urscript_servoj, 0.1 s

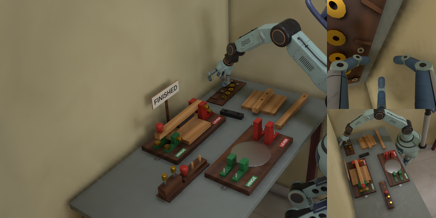R joints 30 37 79 19 24 -20, 610 -342 70, 48 -21 -85, 78 -34 52, 61, tips 0 -37 141, 34 19 143, -34 20 143. Torso joints 181. Base. Camera 45 1612 1150, 36 -77 -52, -92 -37 -9
servoj([0.5196, 0.6535, 1.3732, 0.3333, 0.4222, -0.3417])
rq_move(146)
set_thumb([0.000, -0.037, 0.141])
set_index([0.034, 0.019, 0.143])
set_middle([-0.034, 0.020, 0.143])
set_torso([0.181])
set_base([0.000, 0.000, 0.0000])

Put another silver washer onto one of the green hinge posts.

rq_move(121)
set_thumb([0.000, -0.046, 0.146])
set_index([0.039, 0.022, 0.146])
set_middle([-0.039, 0.023, 0.146])
